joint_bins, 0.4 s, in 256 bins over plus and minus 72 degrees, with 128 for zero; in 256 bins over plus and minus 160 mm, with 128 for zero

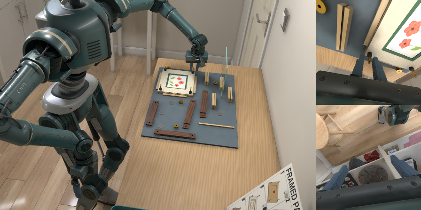R joints 71 86 -123 129 -130 54 -123, 222 -352 16, 0 -1 -100, 1 100 -1, 110. L joints 68 71 -96 88 -112 77 -45, 395 511 60, -12 31 -94, -93 -36 0, 22. Torso joints 461. Base. Camera 702 -1020 1003, -25 75 -61, 94 34 4

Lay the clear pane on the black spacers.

128 128 128 128 128 128 128 255 142 124 134 121 141 139 113 61 129 128 128 128
